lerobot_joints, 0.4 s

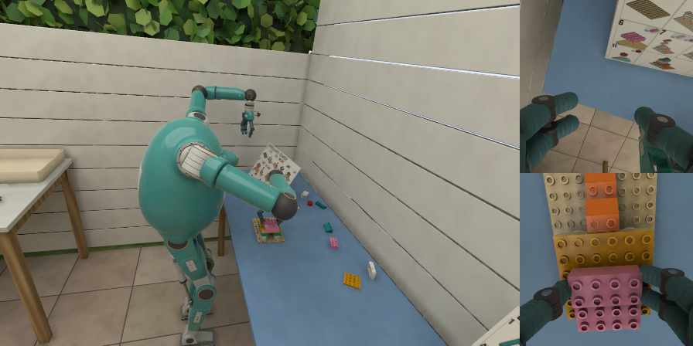R joints 68 47 -74 117 70 -84 87, 355 -110 78, 1 0 -100, 100 -8 1, 57, tips 0 -38 145, 12 36 147, -12 36 146. L joints 80 109 -65 108 -70 92 -53, 341 469 331, -1 0 -100, 30 -96 0, 50, tips 0 34 145, 12 -33 146, -12 -33 146. Torso joints 486. Base. Camera -20 -1117 827, 26 87 -42, 97 -24 9
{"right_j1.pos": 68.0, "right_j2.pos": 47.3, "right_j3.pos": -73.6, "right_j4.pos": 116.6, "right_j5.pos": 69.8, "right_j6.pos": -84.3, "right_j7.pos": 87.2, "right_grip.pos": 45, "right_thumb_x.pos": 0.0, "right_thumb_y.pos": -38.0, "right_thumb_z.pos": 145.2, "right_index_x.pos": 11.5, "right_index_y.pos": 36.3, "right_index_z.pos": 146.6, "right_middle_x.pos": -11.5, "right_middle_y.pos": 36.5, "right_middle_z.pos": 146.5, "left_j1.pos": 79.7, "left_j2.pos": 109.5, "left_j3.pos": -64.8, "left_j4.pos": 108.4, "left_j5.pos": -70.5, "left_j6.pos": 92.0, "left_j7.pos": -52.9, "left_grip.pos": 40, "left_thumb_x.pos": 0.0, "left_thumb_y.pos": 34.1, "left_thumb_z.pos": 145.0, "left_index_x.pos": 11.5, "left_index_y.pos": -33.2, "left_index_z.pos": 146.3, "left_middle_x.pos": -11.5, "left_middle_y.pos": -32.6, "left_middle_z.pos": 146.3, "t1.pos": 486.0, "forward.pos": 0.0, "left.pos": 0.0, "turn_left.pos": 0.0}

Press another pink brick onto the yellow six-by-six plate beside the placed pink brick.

{"right_j1.pos": 66.8, "right_j2.pos": 46.6, "right_j3.pos": -74.7, "right_j4.pos": 115.7, "right_j5.pos": 67.5, "right_j6.pos": -83.5, "right_j7.pos": 87.2, "right_grip.pos": 34, "right_thumb_x.pos": 0.0, "right_thumb_y.pos": -9.3, "right_thumb_z.pos": 137.2, "right_index_x.pos": 11.5, "right_index_y.pos": 12.4, "right_index_z.pos": 141.6, "right_middle_x.pos": -11.5, "right_middle_y.pos": 13.6, "right_middle_z.pos": 141.5, "left_j1.pos": 79.7, "left_j2.pos": 109.3, "left_j3.pos": -64.8, "left_j4.pos": 108.2, "left_j5.pos": -70.5, "left_j6.pos": 92.1, "left_j7.pos": -52.9, "left_grip.pos": 40, "left_thumb_x.pos": 0.0, "left_thumb_y.pos": 34.4, "left_thumb_z.pos": 145.0, "left_index_x.pos": 11.5, "left_index_y.pos": -33.5, "left_index_z.pos": 146.3, "left_middle_x.pos": -11.5, "left_middle_y.pos": -32.9, "left_middle_z.pos": 146.3, "t1.pos": 485.7, "forward.pos": 0.1, "left.pos": 0.0, "turn_left.pos": 0.0}
